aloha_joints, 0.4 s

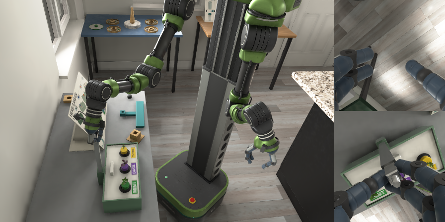R joints -14 38 75 6 -80 160, 703 -70 1102, -6 -14 -99, -84 -53 12, 0, tips 0 -8 144, 12 15 147, -12 0 143. L joints 40 -7 138 -35 -106 -137, 281 465 1102, -1 -1 -100, -18 98 0, 38, tips 0 29 145, 12 -27 146, -12 -27 146. Torso joints 763. Base. Camera 1056 655 1916, -56 -52 -64, -72 70 6
[0.692, -0.121, 2.412, -0.619, -1.847, -2.399, 0.30, 0.000, 0.029, 0.145, 0.012, -0.027, 0.146, -0.012, -0.027, 0.146, -0.246, 0.665, 1.309, 0.110, -1.402, 2.799, 0.00, 0.000, -0.008, 0.144, 0.012, 0.015, 0.147, -0.012, 0.000, 0.143, 0.763, 0.000, 0.000, 0.000]

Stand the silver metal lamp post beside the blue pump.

[0.692, -0.121, 2.412, -0.619, -1.847, -2.399, 0.30, 0.000, 0.029, 0.145, 0.012, -0.027, 0.146, -0.012, -0.027, 0.146, -0.245, 0.655, 1.290, 0.111, -1.375, 2.795, 0.00, 0.000, 0.001, 0.139, 0.012, -0.002, 0.139, -0.012, -0.002, 0.142, 0.764, 0.000, 0.000, 0.000]
